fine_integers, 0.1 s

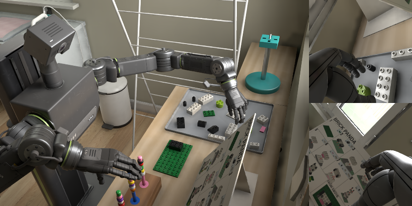R 471 -280 286, 31 14 -94, 85 40 34, 81, tips 13 -10 103, 18 89 104, 3 90 105, -11 90 102, -24 88 86. L 649 258 73, 13 3 -99, -65 76 -6, 42, tips 13 -12 104, 20 -66 105, 5 -66 105, -8 -34 55, -18 -33 50. Base. Camera 771 -652 854, -36 70 -61, 91 40 -8
47052,-28017,28599,15713,24630,4332,8060,1255,-1038,10328,1774,8900,10427,331,8962,10528,-1054,8990,10218,-2366,8785,8576,64932,25836,7289,-10553,28204,-310,4166,1278,-1191,10418,2043,-6611,10523,486,-6625,10492,-848,-3382,5548,-1814,-3269,5003,0,0,0

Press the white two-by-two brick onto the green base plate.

47052,-28022,28583,15705,24628,4336,8060,1252,-1034,10329,1776,8898,10428,329,8961,10529,-1056,8989,10218,-2367,8783,8577,69876,30222,6805,-13341,26508,190,4154,1268,-1209,10419,2043,-6668,10522,442,-6668,10491,-851,-3388,5552,-1794,-3263,5012,-16,5,0
